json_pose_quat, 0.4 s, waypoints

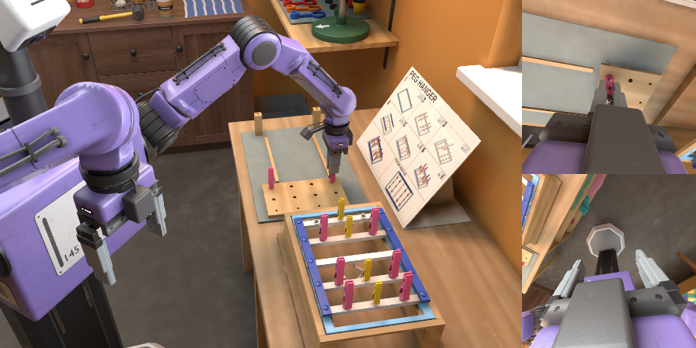R 346 -97 424, 0 0 -100, 0 -100 0, 94. L 340 658 76, 0 0 -100, 62 -78 0, 13. Base. Camera 752 -411 910, -42 68 -60, 86 51 -2
{"right": {"position": [0.346, -0.097, 0.424], "rotation": [0.000, 1.000, 0.000, 0.000], "gripper": 0.094}, "left": {"position": [0.340, 0.658, 0.076], "rotation": [0.002, 0.945, 0.328, 0.001], "gripper": 0.013}, "base": [0.000, 0.000, 0.000]}

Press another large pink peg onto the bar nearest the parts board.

{"left": {"position": [0.415, 0.567, 0.160], "rotation": [0.001, 0.945, 0.328, 0.001], "gripper": 0.000}}
